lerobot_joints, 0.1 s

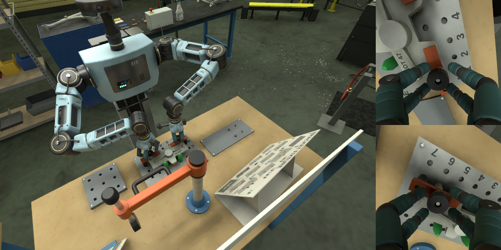R joints 55 32 -68 114 -117 103 135, 390 -79 102, 0 0 -100, -47 88 0, 34, tips 19 -26 131, 19 24 131, -19 24 131, -19 -24 131. L joints 96 33 -111 115 -93 72 -117, 387 80 101, 1 0 -100, -94 33 -1, 25, tips 19 22 131, 19 -20 130, -19 -20 131, -19 20 131. Torso joints 764. Base. Camera 939 -170 862, -58 33 -74, 54 84 -5
{"right_j1.pos": 55.0, "right_j2.pos": 32.0, "right_j3.pos": -68.3, "right_j4.pos": 114.2, "right_j5.pos": -116.5, "right_j6.pos": 102.6, "right_j7.pos": 135.5, "right_grip.pos": 30, "right_thumb_x.pos": 19.2, "right_thumb_y.pos": -25.7, "right_thumb_z.pos": 131.0, "right_index_x.pos": 18.6, "right_index_y.pos": 24.5, "right_index_z.pos": 131.1, "right_middle_x.pos": -18.6, "right_middle_y.pos": 23.7, "right_middle_z.pos": 131.2, "right_ring_x.pos": -18.6, "right_ring_y.pos": -23.8, "right_ring_z.pos": 131.2, "left_j1.pos": 95.9, "left_j2.pos": 32.8, "left_j3.pos": -110.7, "left_j4.pos": 115.3, "left_j5.pos": -93.5, "left_j6.pos": 71.9, "left_j7.pos": -117.0, "left_grip.pos": 23, "left_thumb_x.pos": 19.1, "left_thumb_y.pos": 21.7, "left_thumb_z.pos": 130.9, "left_index_x.pos": 18.6, "left_index_y.pos": -19.8, "left_index_z.pos": 130.5, "left_middle_x.pos": -18.6, "left_middle_y.pos": -19.9, "left_middle_z.pos": 130.5, "left_ring_x.pos": -18.6, "left_ring_y.pos": 19.8, "left_ring_z.pos": 130.7, "t1.pos": 764.3, "forward.pos": 0.0, "left.pos": 0.0, "turn_left.pos": 0.0}

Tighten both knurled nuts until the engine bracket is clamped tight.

{"right_j1.pos": 59.1, "right_j2.pos": 31.6, "right_j3.pos": -72.5, "right_j4.pos": 113.2, "right_j5.pos": -114.1, "right_j6.pos": 100.1, "right_j7.pos": 103.3, "right_grip.pos": 40, "right_thumb_x.pos": 18.2, "right_thumb_y.pos": -29.8, "right_thumb_z.pos": 131.1, "right_index_x.pos": 18.6, "right_index_y.pos": 29.5, "right_index_z.pos": 131.1, "right_middle_x.pos": -18.6, "right_middle_y.pos": 29.7, "right_middle_z.pos": 131.2, "right_ring_x.pos": -18.6, "right_ring_y.pos": -29.8, "right_ring_z.pos": 131.2, "left_j1.pos": 94.9, "left_j2.pos": 33.1, "left_j3.pos": -109.8, "left_j4.pos": 115.1, "left_j5.pos": -93.9, "left_j6.pos": 72.3, "left_j7.pos": -81.8, "left_grip.pos": 32, "left_thumb_x.pos": 18.1, "left_thumb_y.pos": 24.7, "left_thumb_z.pos": 130.9, "left_index_x.pos": 18.6, "left_index_y.pos": -25.8, "left_index_z.pos": 130.5, "left_middle_x.pos": -18.6, "left_middle_y.pos": -24.9, "left_middle_z.pos": 130.5, "left_ring_x.pos": -18.6, "left_ring_y.pos": 25.8, "left_ring_z.pos": 130.7, "t1.pos": 764.2, "forward.pos": -0.1, "left.pos": 0.1, "turn_left.pos": 0.0}
